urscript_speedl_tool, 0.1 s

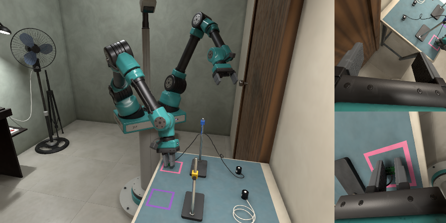R 16 552 807, 11 92 -37, -90 25 35, 19. L 324 240 1113, 22 64 -73, -95 -2 -30, 94. Camera 573, 0 35 94, 100 -1 0

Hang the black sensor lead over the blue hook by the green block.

speedl(in_tool([0.000, 0.000, 0.000, 0.00, 0.00, 0.00]), a=5) # right
rq_move(142) # right
speedl(in_tool([0.000, 0.000, 0.000, 0.00, 0.00, 0.00]), a=5) # left
rq_move(0) # left
